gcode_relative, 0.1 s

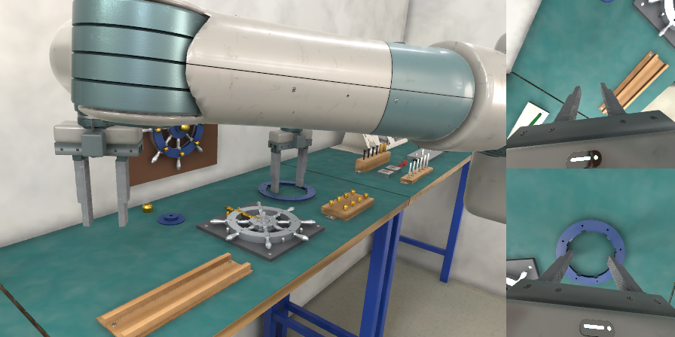R 633 -78 803, 0 0 -100, -17 -99 0, 87. L 575 514 893, 0 0 -100, -67 -74 0, 48. Base. Camera -37 809 1186, 65 -71 -29, -73 -68 4

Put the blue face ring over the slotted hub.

T1 G91 G1 X0.1 Y-0.1 Z-1.6
